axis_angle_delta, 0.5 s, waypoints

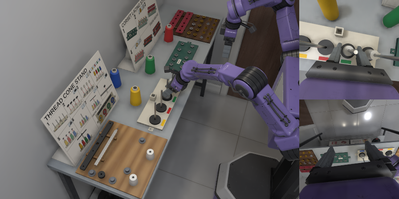R 379 -191 259, 0 0 -100, 0 100 0, 94. L 619 -33 60, 54 -5 -84, -9 -100 0, 46. Base. Camera 405 960 1131, 19 -64 -75, -96 -29 0

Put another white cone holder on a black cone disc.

right position: 0.0 0.0 0.0
left position: -4.0 7.4 3.8; rotation: -0.69 -0.63 0.36 0.1
base: 0.0 0.0 0.0
